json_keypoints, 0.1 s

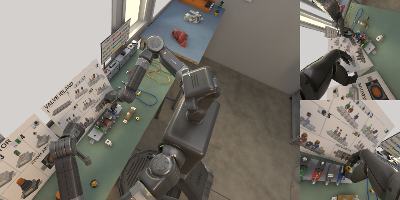R 439 -67 104, -1 0 -100, 95 -30 -1, 20, tips 14 29 124, 23 63 124, 6 65 125, -10 41 58, -22 41 52. L 448 239 219, 46 1 -89, -2 100 0, 50, tips 15 -15 124, 24 -79 126, 6 -79 125, -10 -40 66, -22 -39 59. Base. Camera 92 487 1065, 14 -59 -79, -89 -43 17
{"right": {"points": [439.8, -66.6, 223.9, 419.7, -61.0, 104.1, 457.6, -72.8, 103.7], "thumb": [14.2, 29.1, 123.8], "index": [23.4, 62.8, 124.3], "middle": [5.8, 64.7, 124.9], "ring": [-9.6, 40.9, 58.2], "little": [-22.0, 40.7, 51.9]}, "left": {"points": [393.2, 237.5, 325.0, 447.7, 273.7, 218.6, 449.3, 204.1, 218.5], "thumb": [15.3, -14.7, 123.9], "index": [24.2, -79.2, 125.5], "middle": [5.8, -79.3, 125.0], "ring": [-9.9, -40.4, 66.1], "little": [-21.5, -39.2, 59.2]}, "base": [0.0, 0.0, 0.000]}

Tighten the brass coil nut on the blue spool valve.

{"right": {"points": [439.8, -67.8, 224.9, 419.0, -72.1, 105.0, 459.3, -63.5, 104.8], "thumb": [14.2, 28.8, 123.9], "index": [23.4, 64.0, 124.8], "middle": [5.8, 64.8, 124.9], "ring": [-9.6, 40.0, 62.6], "little": [-21.0, 39.8, 56.8]}, "left": {"points": [393.3, 237.5, 325.0, 447.8, 273.7, 218.6, 449.4, 204.2, 218.4], "ring": [-9.9, -40.4, 65.9], "little": [-21.3, -39.2, 58.9]}, "base": [-0.1, 0.1, 0.000]}
